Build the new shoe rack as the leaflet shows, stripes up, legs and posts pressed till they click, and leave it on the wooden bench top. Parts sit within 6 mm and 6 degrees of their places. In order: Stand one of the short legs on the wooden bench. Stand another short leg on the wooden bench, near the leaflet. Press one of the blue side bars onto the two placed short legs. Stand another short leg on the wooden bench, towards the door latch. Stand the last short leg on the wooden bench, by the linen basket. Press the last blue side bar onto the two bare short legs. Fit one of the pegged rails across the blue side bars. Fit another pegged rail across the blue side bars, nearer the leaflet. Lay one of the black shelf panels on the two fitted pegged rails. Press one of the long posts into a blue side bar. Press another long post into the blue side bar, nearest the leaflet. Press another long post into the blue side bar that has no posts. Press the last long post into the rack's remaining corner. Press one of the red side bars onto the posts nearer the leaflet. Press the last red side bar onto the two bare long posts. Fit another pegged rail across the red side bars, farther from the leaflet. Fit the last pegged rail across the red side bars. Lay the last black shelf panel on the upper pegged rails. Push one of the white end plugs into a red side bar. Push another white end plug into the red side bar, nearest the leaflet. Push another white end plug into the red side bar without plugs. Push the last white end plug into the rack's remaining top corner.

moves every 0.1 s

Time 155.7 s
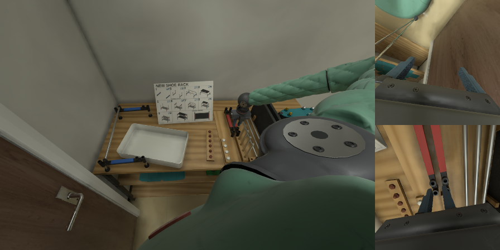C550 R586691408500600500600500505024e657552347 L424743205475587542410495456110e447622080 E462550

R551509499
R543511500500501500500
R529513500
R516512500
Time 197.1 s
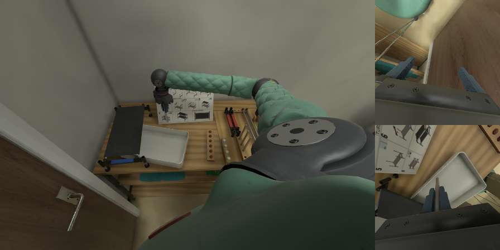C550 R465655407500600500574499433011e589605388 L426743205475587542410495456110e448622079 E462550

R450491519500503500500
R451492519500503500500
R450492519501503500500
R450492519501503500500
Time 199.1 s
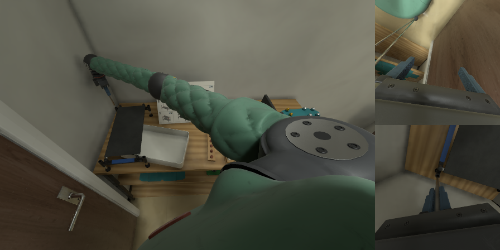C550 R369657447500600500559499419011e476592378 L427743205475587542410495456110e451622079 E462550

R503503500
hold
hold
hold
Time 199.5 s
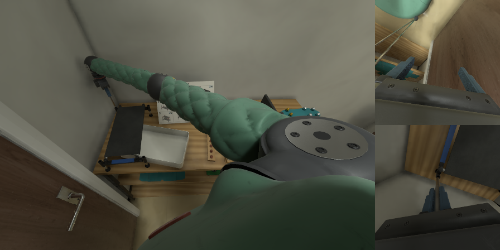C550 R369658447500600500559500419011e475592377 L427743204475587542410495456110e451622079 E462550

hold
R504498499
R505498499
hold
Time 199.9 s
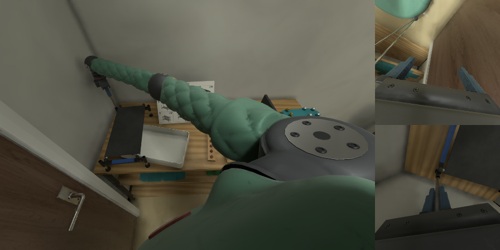C550 R370658447500600500559500419011e476593378 L427743205475587542410495456110e451622079 E462550

R503498499
hold
hold
hold
hold
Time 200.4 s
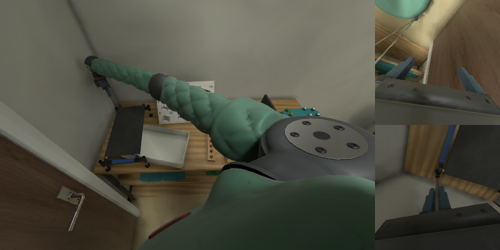C550 R370658447500600500559500419011e476593378 L427743205475587542410495456110e451622079 E462550

hold
R503504499
R503509499
R502510498
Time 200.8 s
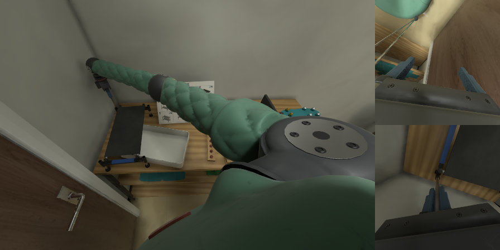C550 R370661447500600500559500419011e475594378 L427743205475587542410495456110e451622079 E462550

R501507499
R502508499
R502508499
R502508499
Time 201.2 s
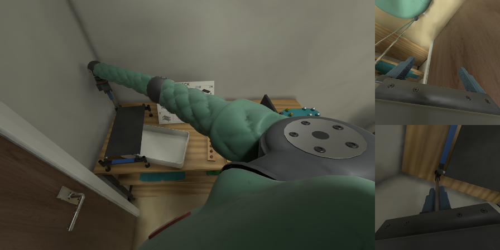C550 R370666447500600500559500419011e474595376 L427743205475587542410495456110e451622079 E462550

R502507499
R503504499
hold
hold
hold
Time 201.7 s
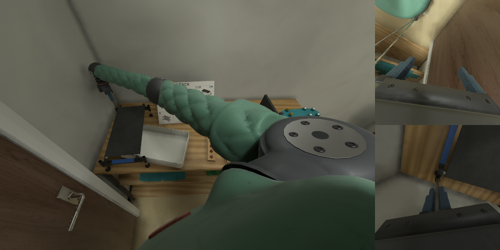C550 R370668447500600500559500419011e473596375 L427743205475587542410495456110e451622079 E462550

hold
R502498499500500500513
hold
hold
hold
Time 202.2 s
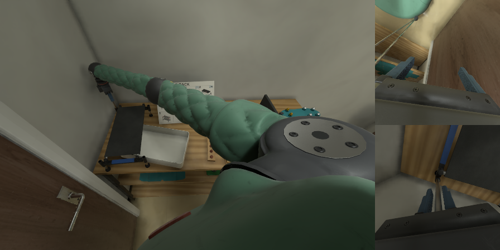C550 R370668447500600500559500419024e473595375 L427743205475587542410495456110e451622079 E462550

hold
hold
hold
hold
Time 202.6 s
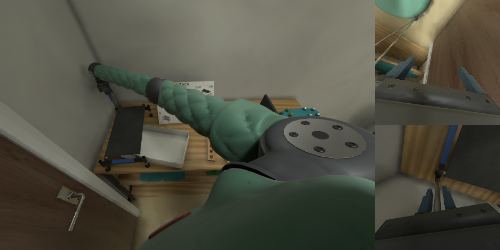C550 R370668447500600500559500419024e473595375 L427743205475587542410495456110e451622079 E462550

hold
hold
hold
hold
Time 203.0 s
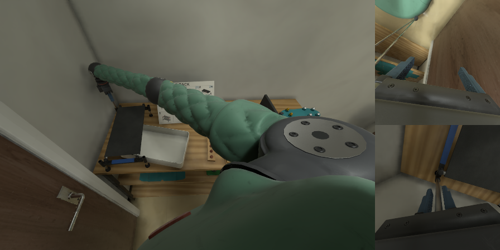C550 R370668447500600500559500419024e473595375 L427743205475587542410495456110e451622079 E462550

hold
R503488499
R503476499e501489504
R502462499
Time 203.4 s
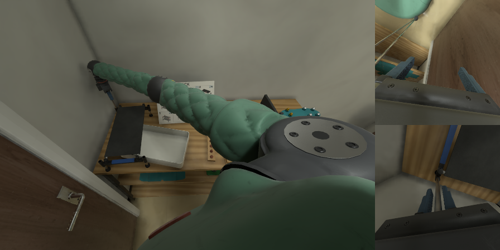C550 R370663447500600500559500419024e476594377 L427743205475587542410495456110e451622079 E462550

R502454498
R504455498
R506461497500499501506
R515476494
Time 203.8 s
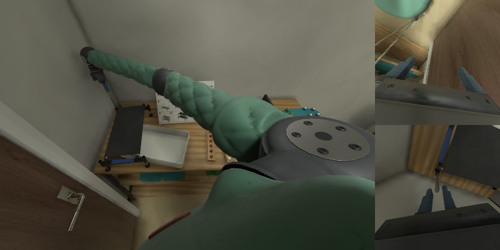C550 R371645446500600500559500420024e481589383 L427743205475587542410495456110e451622079 E462550

R526488491500499500500
R538498488499498500500e542515515
R546502485499497500500e550517516
R553505482499497500500
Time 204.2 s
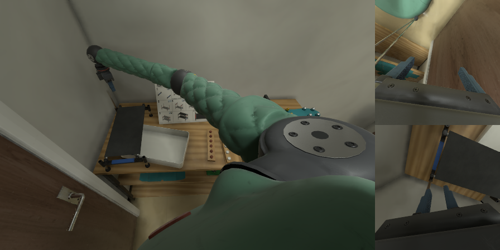C550 R385643441500600500562500421030e501596390 L427743205475587542410495456110e451622079 E462550

R554505480499497500500
R553504481500497500500
R552504481500497500500
R551505481499497500500
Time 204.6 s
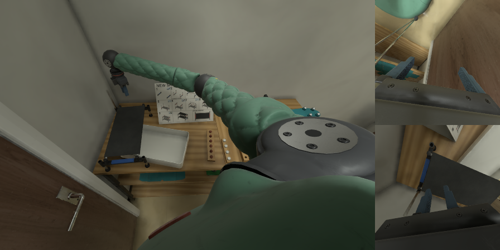C550 R407645433499600501565501424030e527604394 L426743204475587542410495456110e450622079 E462550

R552506482499497499500
R552505482499497499500
R553504481499497500500e552503499
R553505481499497500500e553500498
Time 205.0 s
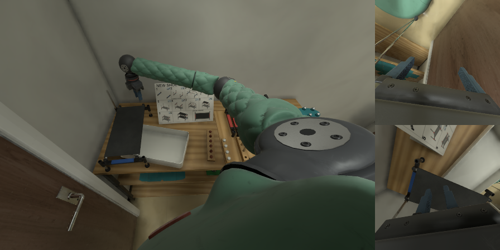C550 R429647425499600501569501427030e551607394 L426743205475587542410495456110e449622079 E462550

R554505481499497500500
R553505481499497500500
R552505480500496500500
R551505480500496499500
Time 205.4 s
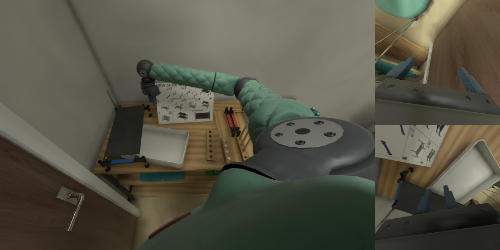C550 R452650417499600501572501431030e575605392 L426742205475587542410495456110e449622079 E462550

R551504481499497499500
R551503481499497500500
R551504481500497500500
R551504481500497500500
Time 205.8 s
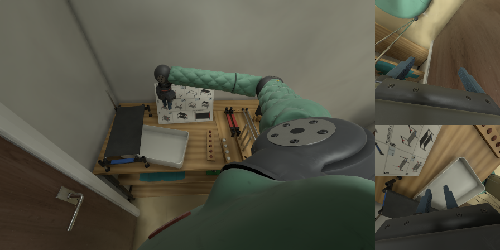C550 R474652409499600501575501434030e598600386 L426742205475587542410495456110e448622079 E462550

R551504480499497500500
R551503480499497499500
R551503481500497499500
R551503481500497500500
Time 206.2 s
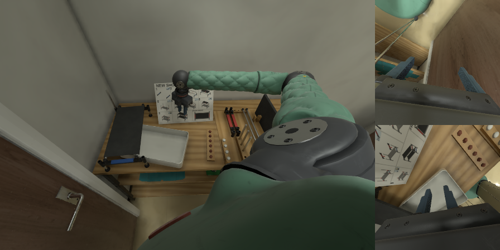C550 R496654401500600500578500438030e619589378 L425742205475587542410495456110e448622079 E462550

R549503481500497500500
R549504481500497500500
R550504480499497500500
R551503480499497500500
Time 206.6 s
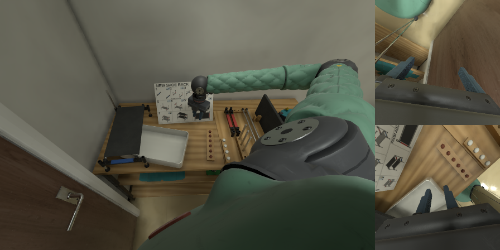C550 R518656393499600500581501442030e637571368 L425743205475587542410495456110e447622080 E462550

R551503480500497500500
R550503481500497499500
R551503481500497499500
R550503480500497500500
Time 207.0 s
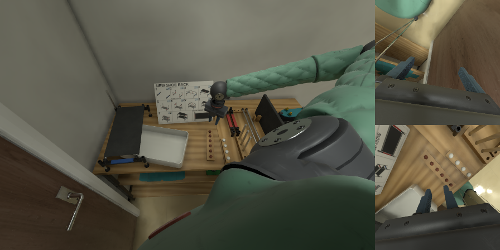C550 R540658385500600500584500445030e649548357 L425743205475587542410495456110e447622080 E462550

R551504480500497500500e516449473
R550503481500497500500
R551503481500497500500
R551504480499497500500
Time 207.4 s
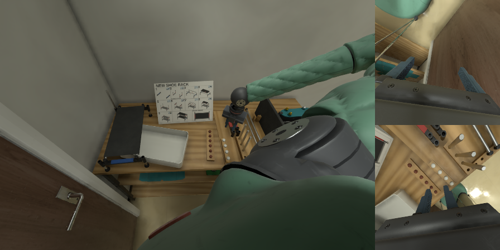C550 R563661377499600501586501449030e655526346 L425743205475587542410495456110e447622080 E462550

R550504481499497500500
R546503483500498499500e502466480
R542502484500498499500e501472482
R533502487500498500500
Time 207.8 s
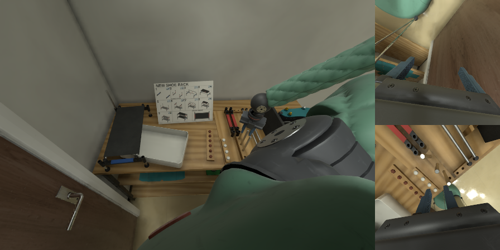C550 R584663370500600500588500453030e655510337 L425742205474587542410495456110e447622080 E462550

R521501492
R510500496
hold
hold
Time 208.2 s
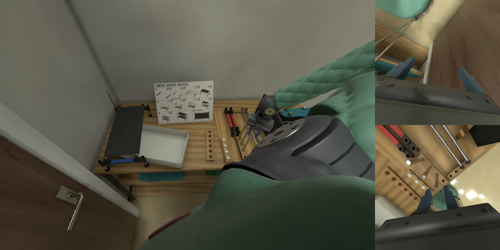C550 R590663368499600500589501454030e655506335 L424742205474587542410495456110e447622080 E462550

hold
hold
hold
R498499499
R496499500
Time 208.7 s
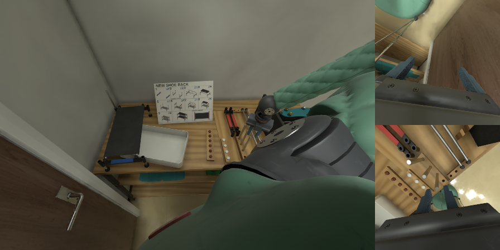C550 R589663368499600500589500454030e655506335 L424742205474587542410495456110e447622080 E462550

R497499500
hold
hold
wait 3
R499508499
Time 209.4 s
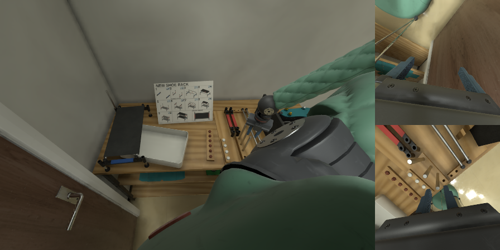C550 R589663368499600500589500454030e655507335 L424742205474587542410495456110e447622080 E462550

R499519499
R499531499500499499500
R499539500
R499537500
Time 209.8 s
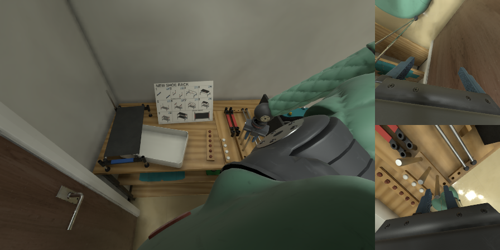C550 R589676368500600500589500454030e655518342 L425742206474587542410495456110e447622080 E462550

R499530500
R498521499
R499515498
R499506499
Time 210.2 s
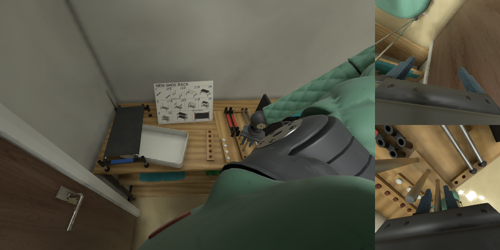C550 R588688367500600500589500454030e654528347 L424742205475587542410495456110e446622080 E462550

hold
hold
R500499499
R500499499500500500470
Re503501497
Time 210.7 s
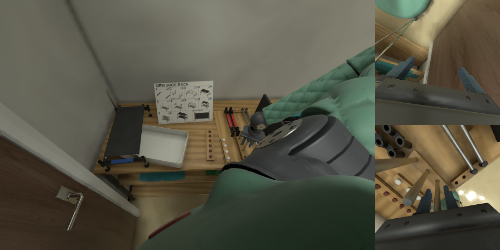C550 R589688367500600500589500454030e654528347 L425742205474587542410495456110e447622080 E462550

hold
hold
hold
hold
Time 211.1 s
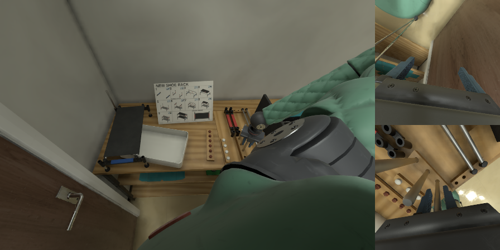C550 R589688367500600500589500454018e655529346 L424743205474587542410495456110e447622080 E462550

hold
hold
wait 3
R499488500
R499476500
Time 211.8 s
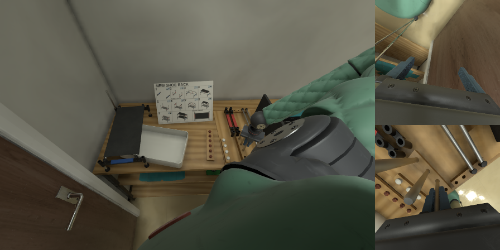C550 R589686367500600500589500454011e655527346 L424743205474587542410495456110e446622080 E462550

R499464499
R499453498
R500449498
R498453500e500462477
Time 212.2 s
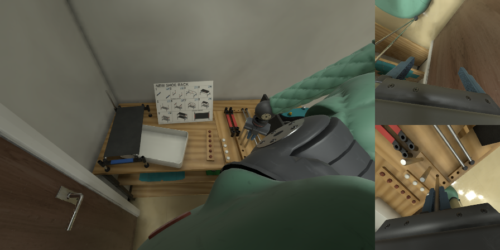C550 R589668367500600500589500454011e655511338 L424743205474587542410495456110e446622080 E462550

R491459504500502500500e501474481
R483467508500505500500
R471474515500508500500
R459478521500510501500
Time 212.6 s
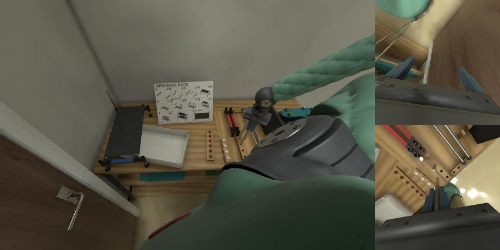C550 R582653372500600500585500448011e655504334 L425743206474587542410495456110e447623081 E462550

R453482524500512500500
R452486525500513500500
R452489525500512500500
R452490524500512500500e497548526
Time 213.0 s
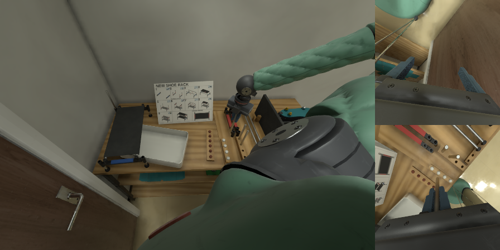C550 R561647382500600500574500433011e655519343 L425743205474587542410495456110e447622080 E462550

R452490524501512500500e494552527
R452490524501513500500
R451490524500513500500
R452491523500512501500
